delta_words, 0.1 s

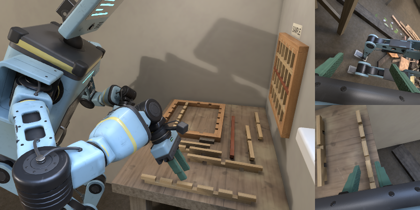R 68 452 576, 51 84 -16, -31 0 -95, 34. L -208 570 1051, -20 71 -67, -91 -39 -14, 110. Camera 1300, -1 38 92, 100 2 0

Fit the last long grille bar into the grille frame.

R right 1 down 13 away 1 tipnear 1 L right 0
